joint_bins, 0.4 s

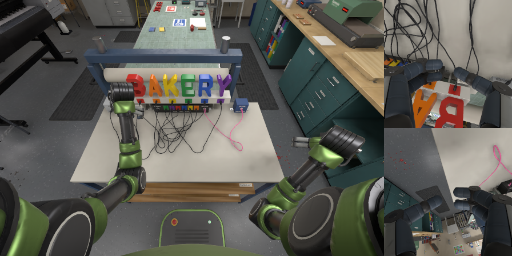R joints 43 7 135 -11 -104 -120, 423 -486 175, 49 12 -86, 11 98 19, 18, tips 0 -18 130, 12 17 130, -12 17 130. L joints 5 23 111 -30 -112 -107, 598 292 160, 28 -18 -94, 2 98 -18, 17, tips 0 18 130, 12 -17 130, -12 -16 130. Torso joints 585. Base. Head 0 55. Camera 106 -1 760, 57 0 -82, 0 -100 0

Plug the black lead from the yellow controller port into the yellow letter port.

128 128 128 128 128 128 36 128 128 128 128 128 128 128 128 128 175 105 166 148 135 109 35 128 128 128 128 128 128 128 128 128 128 128 128 128 128 128
